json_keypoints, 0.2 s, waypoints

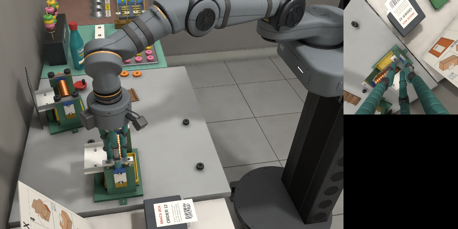R 692 218 152, 0 1 -100, -2 100 1, 26. Base. Camera 649 866 821, -12 -76 -64, -99 16 0
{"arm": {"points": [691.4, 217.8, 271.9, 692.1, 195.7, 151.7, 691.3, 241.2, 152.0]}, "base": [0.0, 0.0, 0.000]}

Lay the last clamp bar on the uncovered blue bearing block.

{"arm": {"points": [690.5, 217.1, 272.2, 691.1, 198.0, 152.1, 690.5, 237.5, 152.3]}, "base": [0.0, 0.5, 0.000]}
